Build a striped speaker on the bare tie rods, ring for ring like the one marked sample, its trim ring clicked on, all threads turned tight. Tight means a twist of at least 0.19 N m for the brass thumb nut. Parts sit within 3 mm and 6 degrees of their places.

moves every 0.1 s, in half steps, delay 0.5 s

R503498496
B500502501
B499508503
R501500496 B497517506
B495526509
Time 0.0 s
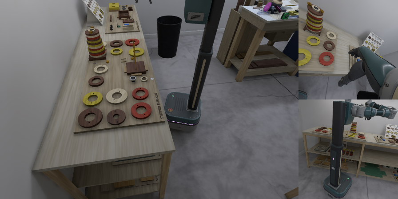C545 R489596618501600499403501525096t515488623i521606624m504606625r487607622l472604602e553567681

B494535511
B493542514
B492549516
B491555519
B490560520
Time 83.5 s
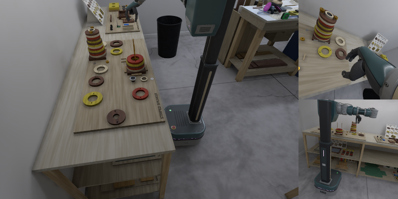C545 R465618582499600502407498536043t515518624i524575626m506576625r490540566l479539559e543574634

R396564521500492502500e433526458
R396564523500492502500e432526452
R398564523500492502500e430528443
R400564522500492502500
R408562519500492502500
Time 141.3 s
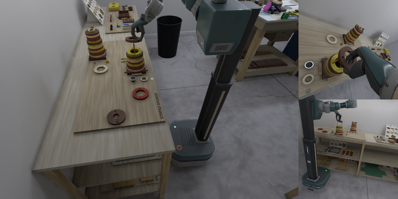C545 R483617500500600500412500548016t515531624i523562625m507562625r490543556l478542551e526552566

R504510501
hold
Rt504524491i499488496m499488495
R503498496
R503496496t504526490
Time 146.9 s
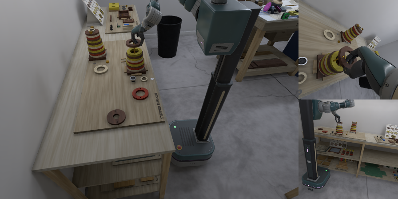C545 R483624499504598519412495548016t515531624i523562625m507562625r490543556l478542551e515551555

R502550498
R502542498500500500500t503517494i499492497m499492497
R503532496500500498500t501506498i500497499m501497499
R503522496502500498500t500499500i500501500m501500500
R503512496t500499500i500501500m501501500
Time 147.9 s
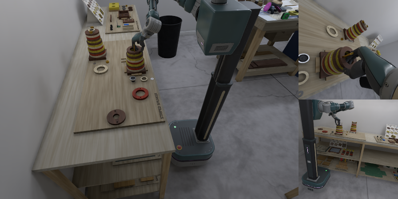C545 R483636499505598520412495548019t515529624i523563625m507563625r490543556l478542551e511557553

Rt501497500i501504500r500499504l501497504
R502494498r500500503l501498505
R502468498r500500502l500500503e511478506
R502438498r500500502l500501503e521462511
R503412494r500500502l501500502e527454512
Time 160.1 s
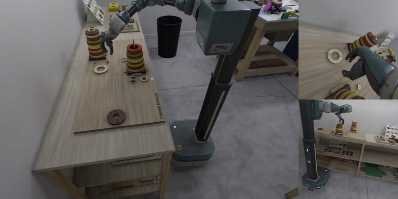C545 R430641498501600500419500558036t515522624i524572625m506572625r490540566l478539560e504568545

Re497510492
hold
hold
R502516498
R502532498
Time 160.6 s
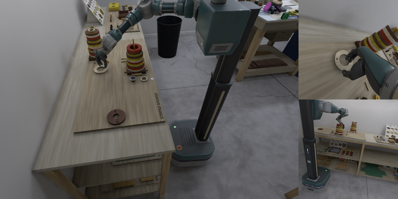C545 R418663498501600500422501563036t515522624i524572625m506572625r490540566l478539560e497582532

R504536499
R505528497t500503500i500498500m500498500
R502524498t500508500i500492500m500492500
R502522498t500503500i500496500m500497500
R502514498t500510498i499495499m500495499r500500499l501500499
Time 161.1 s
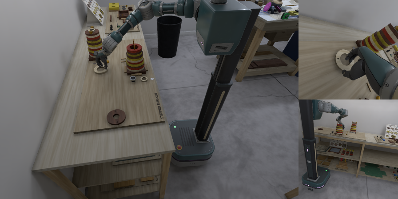C545 R418667498500600500422500563036t515522624i524572625m506572625r490540566l478539560e497583531

R502504498t499501500i500498500m500498500r500500499l501500500
Rt499503500i500496500m500496500r500500499
Rt500496501i500502501m500496501r500500501
Rm500496500
Rt501514496i499494498m500495498r500500499l500500499
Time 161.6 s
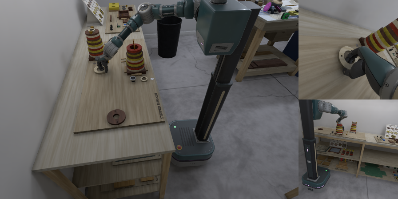C545 R418674498500600500422500563025t516527624i524567625m506567625r490540566l478539560e497588529

R502494498t502523492i499488496m500492495r500500497l500500497
R504468499t501518495i499491498m500494497
R506438499t501517495i499491498m499491496r500500497l501500497e500464516
R518412501500496500500t502520493i498489497m499488495r500500497l501501497e509446536
R534400501500494500500t503524491i498487495m499486494e517442549
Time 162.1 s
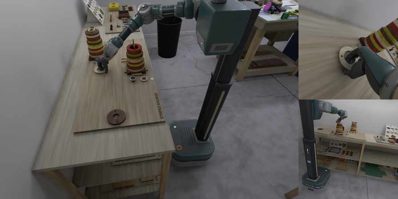C545 R418674498500600500422500563023t515527625i524567626m506563626r490540566l479539559e497589528

R552394502500492500500t503526490i498486495r500500497l500500498e524440558
R566396502500490500500t503530488i498484495m499485493r500500497l500500498
R570396502500488498500t504533485i498483494m499484492l500500498
R570396502500488498500t504534484m499483491r500501498l500501498e539444552
R571398500500490498500t504532485m500484492r500501498
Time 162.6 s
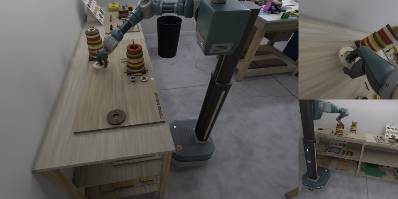C545 R420661498500600500421500561017t515531624i523564625m506563625r490540562l479540555e497582533

R575398501502488498500t503530487i499484494m500485493l500501499
R585408502502488498500t503528488i499485494m500486493r499501499l500501499
R594420504500488498500t503526490i499486495m499486494
R607442504500488498500t502524491i498487496m500487495r500501499e555478551
R615460503500488498500t502523491i498488496m500488495r500502499e557484549
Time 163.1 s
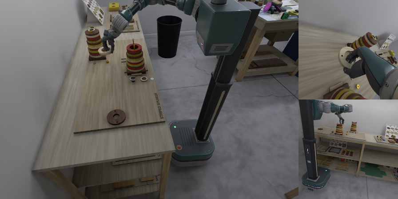C545 R437633499499600500416500554016t515532624i523563625m505563624r490540558l479540552e506567549

R619482503500488498500t502522492i498489496e558498547
R615500503500488498500t502521493m499489495e554510542
R591514501500492498500t502520493
R561524499500496498500
R531526498t502522492
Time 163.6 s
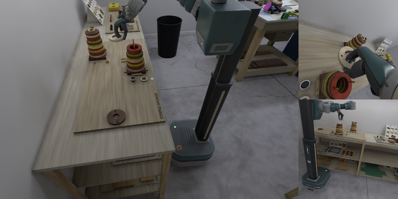C545 R460613500499600500410500544016t515532624i524563625m506563625r490542556l478541551e519558561

R510520497t503524491i499488496m499488495
Rt503526490i498487496m499487494
hold
hold
R505508497499498504500t503525490
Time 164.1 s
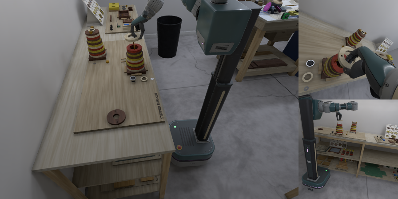C545 R483615501500600500407500537017t515531624i523563625m507563625r490543556l478541551e530559570

R505516497499498506500
R505518497
R502516498
Rt503524491i499487495
hold
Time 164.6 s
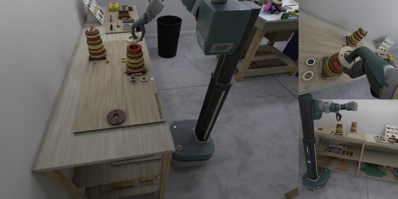C545 R483617501500600500407500537016t515531624i523563625m507563625r490543556l478541551e530560570

hold
R503504496500500502500t503523491i498488496m499488495
R503510496497500504500
R503510496
R503506496
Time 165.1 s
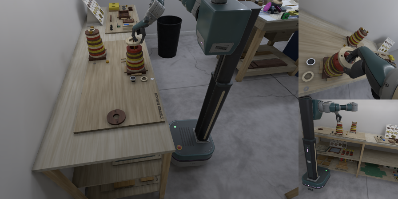C545 R484621501498600499407498537016t515531624i523563625m507563625r490543556l478541551e530563571

Rt503524491
R501502496
hold
R502500500
hold
